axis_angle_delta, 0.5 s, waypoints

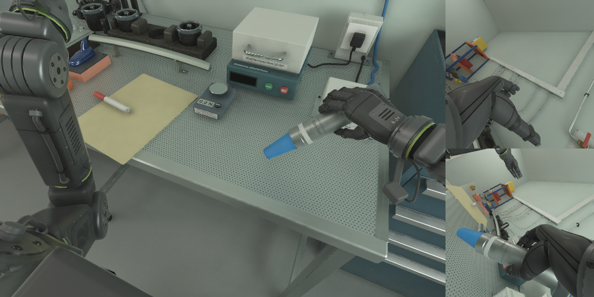R 513 -18 146, 52 46 -72, 22 75 63, 37, tips 14 13 105, 17 63 105, 3 63 105, -10 61 102, -24 61 92. L 451 395 371, 96 -23 14, -16 -91 -38, 81, tips 13 10 103, 18 -89 104, 3 -89 105, -11 -90 102, -24 -88 86. Camera 124 32 458, 59 26 -76, 41 -91 0

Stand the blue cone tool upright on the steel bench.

right position: 0.0 0.8 2.2; rotation: -0.38 -0.66 0.65 25.3; gripper: 2.3; thumb: -0.1 3.5 -1.2; index: 0.0 -1.8 -0.5; middle: 0.1 -1.0 -0.3; ring: 0.0 -0.5 -0.1; little: 0.0 -0.1 0.0
left position: -0.1 0.0 0.0; rotation: 0.24 -0.90 -0.37 0.1
